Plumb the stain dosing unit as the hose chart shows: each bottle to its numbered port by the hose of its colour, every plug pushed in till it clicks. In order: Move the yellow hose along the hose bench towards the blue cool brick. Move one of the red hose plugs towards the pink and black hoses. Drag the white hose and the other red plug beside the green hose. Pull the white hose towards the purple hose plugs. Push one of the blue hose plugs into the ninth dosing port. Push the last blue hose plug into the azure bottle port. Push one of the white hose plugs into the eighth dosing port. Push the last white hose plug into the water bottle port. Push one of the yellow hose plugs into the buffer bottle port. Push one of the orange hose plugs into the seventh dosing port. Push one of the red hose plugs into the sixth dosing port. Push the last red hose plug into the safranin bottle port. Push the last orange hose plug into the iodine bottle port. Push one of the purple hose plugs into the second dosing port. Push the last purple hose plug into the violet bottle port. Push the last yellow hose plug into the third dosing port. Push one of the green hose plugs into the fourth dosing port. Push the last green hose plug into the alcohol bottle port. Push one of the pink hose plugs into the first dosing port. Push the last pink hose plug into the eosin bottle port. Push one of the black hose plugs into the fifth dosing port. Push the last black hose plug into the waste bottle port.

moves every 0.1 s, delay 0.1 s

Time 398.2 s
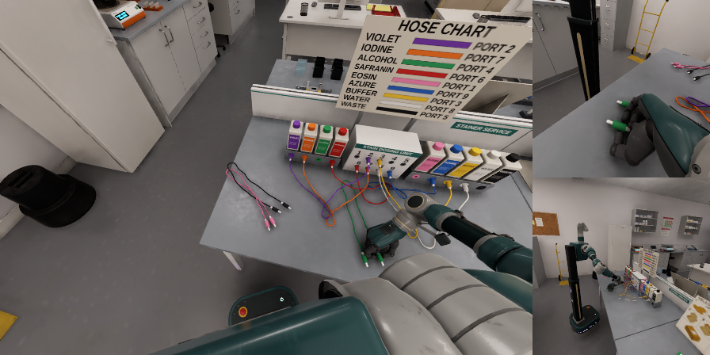C556 R594673284506589455400501490012t518528606i518565606m506544574r490540566l479539559e616583247 E485556

hold
Rt498500501
Rt499505501i500496502
Ri500496501
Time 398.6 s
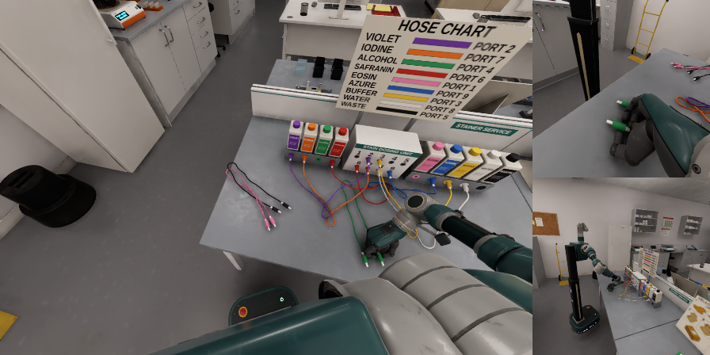C556 R594673284506589455401501490012t518528606i518565607m506544574r490540566l479539559e616583247 E485556

Ri500496501
Ri500496501
Rt499502500i500496501
Ri500496501
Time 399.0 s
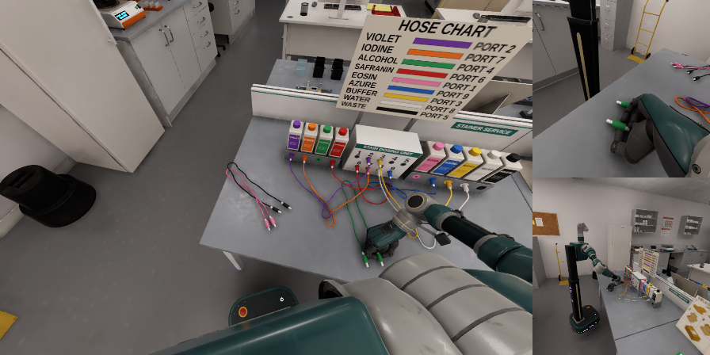C556 R594673284506589455400501490005t519532606i518562607m506544574r490540566l479539559e616583247 E485556

Rt499503500i500496501
Rt499502499i500497499r500500499
Rt500509496i501492496m500500497r500500497l500500498
Rt501515492i503486492
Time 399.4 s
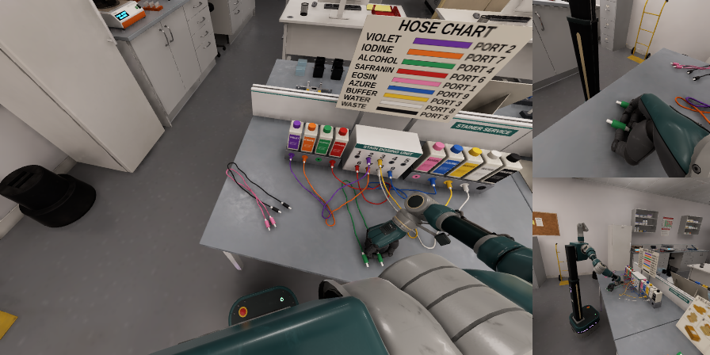C556 R594673284505589455400501490003t519533606i519559607m506544574r490540566l479539559e616583247 E485556

R500501498t501516492i503486493m500500497r500500497l501500497
R500496498m500500497r500500497
R500488499m500500497r500500497l501501498e504489502
R499480499t501513493i502488493m500500497r500500497l500500498
